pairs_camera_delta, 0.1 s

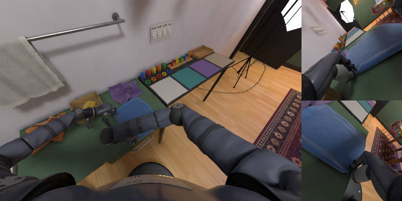R -126 229 622, -11 68 73, 78 -40 48, 0, tips 13 37 124, 21 51 126, 5 52 126, -12 46 119, -28 49 109. L -263 91 731, 30 39 87, -73 68 -5, 0, tips 16 -36 125, 22 -50 126, 4 -50 125, -12 -47 119, -27 -49 109. Base. Head 0 52. Camera 1457, 0 -62 -79

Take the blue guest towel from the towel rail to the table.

R: position x=+0 y=+1 z=+1 rotation rx=+0.0 ry=-0.1 rz=+0.1 thumb thumb_x=+6 thumb_y=+34 thumb_z=-17 index index_x=-2 index_y=-22 index_z=-11 middle middle_x=+0 middle_y=-11 middle_z=-6 little little_x=+0 little_y=+1 little_z=+0 | L: position x=-1 y=+1 z=+0 rotation rx=+0.0 ry=-0.1 rz=+0.0 grip=+1 thumb thumb_x=+4 thumb_y=-37 thumb_z=-18 index index_x=-4 index_y=+21 index_z=-11 middle middle_x=+1 middle_y=+10 middle_z=-6 ring ring_x=+0 ring_y=-1 ring_z=+0 little little_x=+0 little_y=+0 little_z=+0 | head pan=+0.1 tilt=+0.0
